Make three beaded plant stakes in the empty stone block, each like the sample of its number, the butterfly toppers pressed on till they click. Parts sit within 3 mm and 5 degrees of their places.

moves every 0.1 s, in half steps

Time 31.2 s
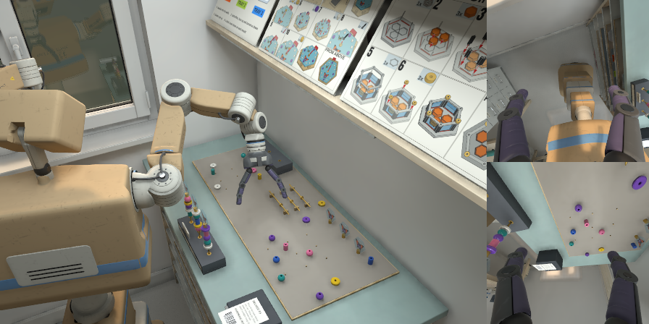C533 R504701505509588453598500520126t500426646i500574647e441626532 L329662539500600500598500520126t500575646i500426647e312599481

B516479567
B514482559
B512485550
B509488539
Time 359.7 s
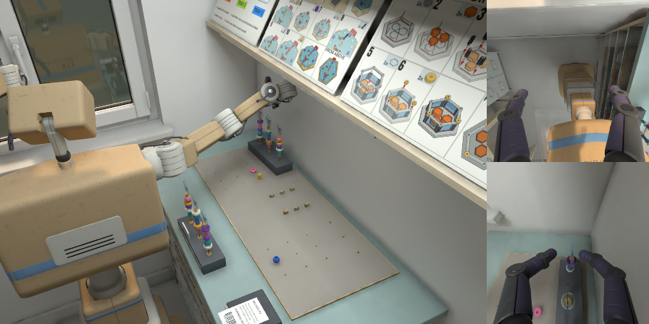C533 R508689639459560569588506547033t500475646i500524646e475670567 L310669549500600500590500543126t500575646i500426647e307602483

R494540521512500500500t500504500
R497544518510500500500t500504500i500496500
R499534508t500504500
R498522500t500504500i500496500
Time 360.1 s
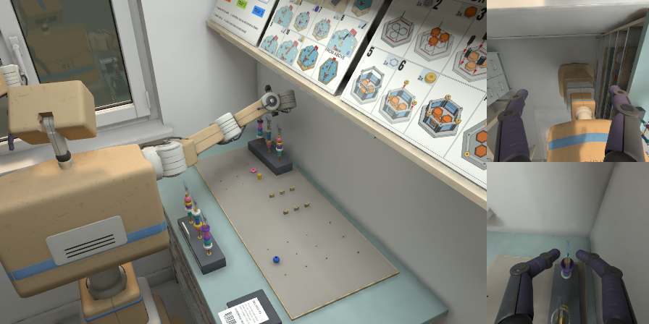C533 R508698643459555572588503548023t500480646i500520646e474674567 L310669549500600500590500543126t500575646i500426647e307602483

R497508495500500500500t500504500i500496500
Rt500504501
Rt500504501i500496501
Rt500505500i500496500
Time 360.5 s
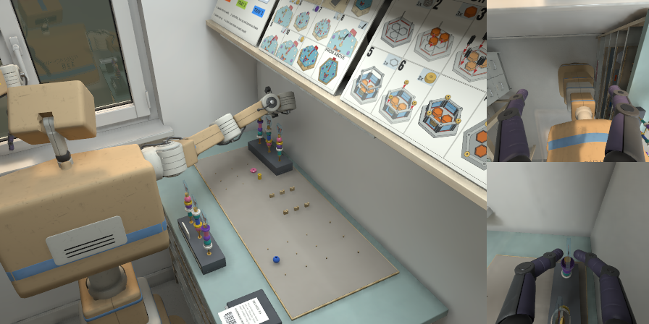C533 R508699643458555572588504548015t500485646i500516647e474675567 L310669549500600500590500543126t500575646i500426647e307602483

Rt500506499i500496500
Rt500506500i500495500
Rt500505500i500495500
Rt500505500i500495500
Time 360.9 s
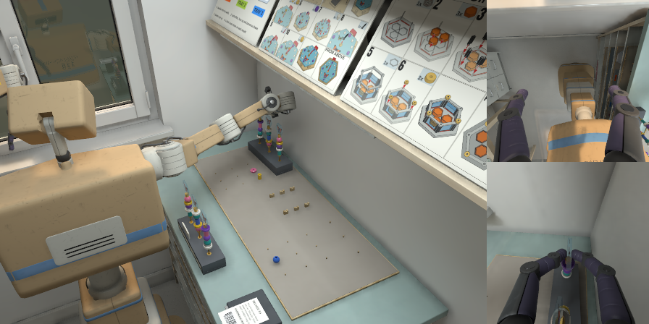C533 R508699643458555572588504548003t500492646i500512647e474675567 L310669549500600500590500543126t500575646i500426647e307602483

Rt500501500i500499500
Rt500505498i500492497
Rt500510495i500485493
Rt500513493i500481490
hold
R495490495498500500500t500513494i500481491
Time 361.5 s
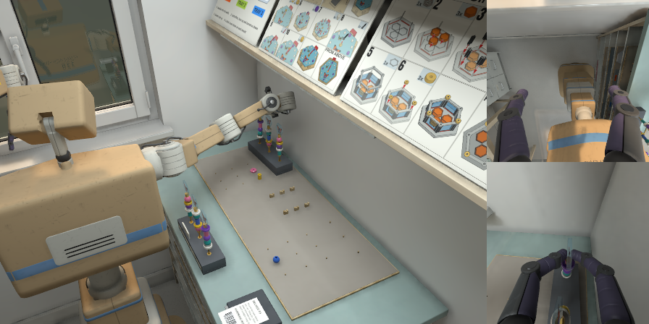C533 R508699643458555572588504548000t500493646i500510646e474675567 L310669549500600500590500543126t500575646i500426647e307602483

R491484492494500499500
R489486492490500498500
R487494492490500498500
R489502492492500499500
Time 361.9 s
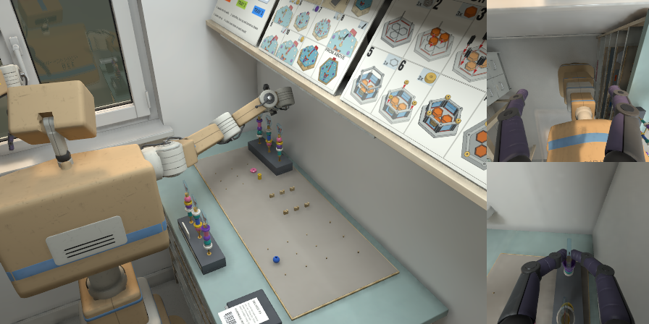C533 R506697642459560569588506547000t500493646i500510646e473674568 L310669549500600500590500543126t500575646i500426647e307602483

R493506493
R497502495498500500500
R499498496
hold
